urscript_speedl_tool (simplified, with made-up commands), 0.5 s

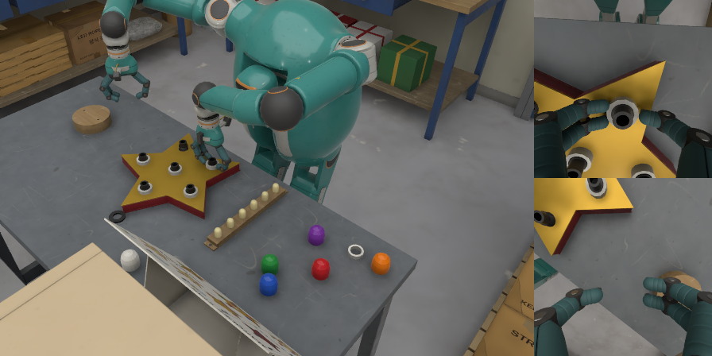R -411 805 1275, 0 100 -1, -99 0 -11, 48, tips 0 -33 129, 12 32 131, -12 32 131. L -146 912 1095, 1 100 -1, 75 -1 -66, 36, tips 0 28 129, 12 -24 131, -12 -25 131. Base. Camera 948, 1 66 75, 100 -1 0

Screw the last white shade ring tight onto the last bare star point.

right: speedl(in_tool([0.000, 0.000, 0.000, 0.00, 0.00, 0.00]), a=5)
right: rq_move(157)
right: set_thumb([0.000, 0.000, 0.000])
right: set_index([0.000, 0.000, 0.000])
right: set_middle([0.000, 0.000, 0.000])
left: speedl(in_tool([0.001, 0.000, 0.000, 0.00, 0.00, -0.04]), a=5)
left: rq_move(162)
left: set_thumb([0.000, 0.003, 0.000])
left: set_index([0.000, -0.011, -0.002])
left: set_middle([0.000, -0.009, -0.002])
set_base([0.000, 0.000, 0.000])
